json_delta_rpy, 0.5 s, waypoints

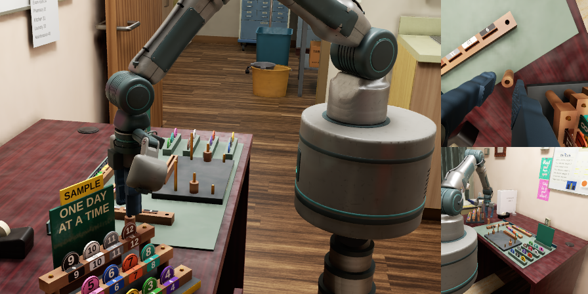R 438 487 88, 0 0 -100, -76 64 0, 32. Base. Camera -34 1436 616, 27 -90 -35, -95 -30 3

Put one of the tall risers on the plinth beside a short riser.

{"arm": {"position": {"x": 2.3, "y": -1.1, "z": -43.2}, "rotation": {"roll": 0.3, "pitch": -0.1, "yaw": 0.0}}, "base": {"forward": 0.1, "left": -0.1, "turn_left": 0.0}}
